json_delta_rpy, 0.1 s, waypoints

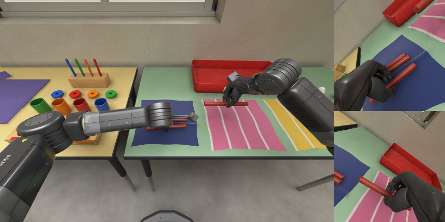R 546 -249 123, 0 10 -99, 100 0 0, 13, tips 14 34 124, 20 61 125, 4 62 125, -12 62 122, -27 60 109. L 502 2 20, 0 0 -100, -100 4 0, 22, tips 16 -29 124, 21 -66 125, 4 -66 125, -13 -64 122, -27 -63 110. Base. Head 0 40. Camera 141 -1 512, 68 0 -74, 0 -100 0

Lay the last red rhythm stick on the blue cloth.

{"right": {"position": {"x": -0.6, "y": 0.2, "z": 0.7}, "rotation": {"roll": 0.0, "pitch": 0.2, "yaw": -0.7}, "grip": 0.01, "thumb": {"thumb_x": 1.0, "thumb_y": 16.0, "thumb_z": -5.0}, "index": {"index_x": 1.0, "index_y": -11.0, "index_z": -4.0}, "middle": {"middle_x": 0.2, "middle_y": -3.3, "middle_z": -1.5}, "ring": {"ring_x": -0.1, "ring_y": -2.7, "ring_z": -1.0}, "little": {"little_x": 0.1, "little_y": 0.0, "little_z": 0.0}}, "left": {"position": {"x": 0.0, "y": 0.0, "z": 15.0}, "grip": 0.25, "thumb": {"thumb_x": 0.0, "thumb_y": 1.5, "thumb_z": 0.0}, "index": {"index_x": 0.2, "index_y": -1.0, "index_z": 0.0}, "middle": {"middle_x": 0.0, "middle_y": 0.5, "middle_z": 0.0}, "ring": {"ring_x": 0.0, "ring_y": -3.0, "ring_z": 0.0}, "little": {"little_x": 0.0, "little_y": -7.0, "little_z": 0.0}}, "base": {"forward": 0.0, "left": 0.4, "turn_left": 0.0}, "head": {"pan": 0.7, "tilt": 0.0}}
